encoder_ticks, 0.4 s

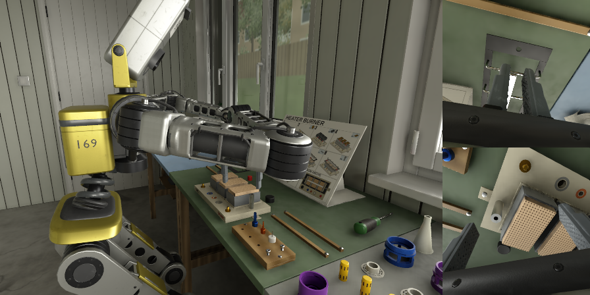R joints 79 40 -78 125 83 -96 44, 348 -109 107, 6 5 -100, -63 78 0, 102. L joints 96 52 -106 90 -92 71 -140, 516 293 64, 15 0 -99, -2 100 -1, 17. Torso joints 302. Base. Camera -6 -779 398, 38 89 -23, 92 -39 -1
2947,2506,1157,3474,2990,961,2554,102,3135,2645,838,3072,1003,2857,450,17,302,0,0,2048

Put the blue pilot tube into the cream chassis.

2893,2717,1177,3529,2994,969,2737,102,3135,2645,838,3072,1003,2857,450,17,302,0,0,2048
